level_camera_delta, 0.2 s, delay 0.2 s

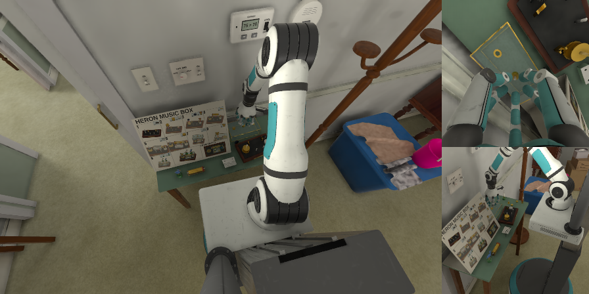R 139 803 604, 0 100 -1, -95 0 -31, 29, tips 0 -23 146, 22 -7 147, 13 18 147, -13 19 147, -22 -7 146. Camera 915, 0 88 47, 100 0 0

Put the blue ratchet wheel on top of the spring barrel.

R500509500500500500501t500499500i500500500m500500500r500500500l500500500
